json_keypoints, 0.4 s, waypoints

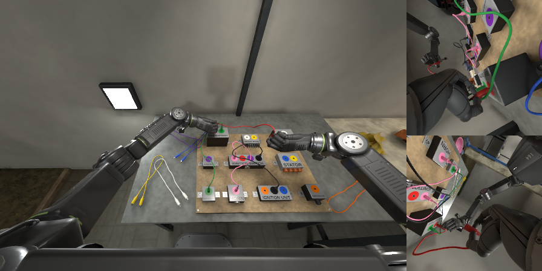R 449 -246 237, 82 50 -29, -52 85 0, 0, tips 15 30 90, 16 48 91, 5 37 53, -9 36 47, -18 35 42. L 614 -59 119, 62 -62 -48, 71 71 1, 1, tips 15 -28 91, 16 -47 92, 6 -37 63, -9 -34 55, -18 -33 50. Base. Head 0 50. Camera 130 -2 623, 64 0 -77, 0 -100 0
{"right": {"points": [350.5, -306.4, 271.6, 453.9, -255.0, 237.3, 443.3, -237.7, 237.2], "thumb": [14.6, 29.6, 89.9], "index": [16.0, 47.7, 91.5], "middle": [5.4, 37.5, 52.6], "ring": [-8.7, 36.0, 46.7], "little": [-18.4, 35.0, 42.3]}, "left": {"points": [538.9, 15.4, 176.4, 621.4, -51.1, 119.1, 606.4, -66.2, 119.0], "thumb": [15.0, -28.0, 90.9], "index": [15.8, -46.7, 92.3], "middle": [5.7, -36.9, 62.5], "ring": [-8.5, -34.2, 55.3], "little": [-18.3, -33.0, 49.8]}, "base": [0.0, 0.0, 0.000], "head": [0.001, 0.873]}

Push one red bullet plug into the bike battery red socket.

{"right": {"points": [350.8, -306.3, 271.5, 454.1, -254.7, 237.1, 443.7, -237.7, 237.1], "thumb": [17.6, 44.6, 80.9], "index": [18.4, 32.6, 81.4], "middle": [5.4, 37.5, 52.5], "ring": [-8.8, 36.2, 46.4], "little": [-18.1, 35.0, 42.3]}, "left": {"points": [537.9, 12.6, 175.1, 619.9, -54.4, 117.9, 605.8, -68.5, 117.7], "thumb": [14.9, -32.2, 88.2], "index": [16.5, -40.4, 89.6], "middle": [5.7, -37.0, 57.8], "ring": [-8.5, -34.2, 52.3], "little": [-17.3, -33.0, 47.7]}, "base": [0.0, 0.1, 0.000], "head": [-0.002, 0.874]}
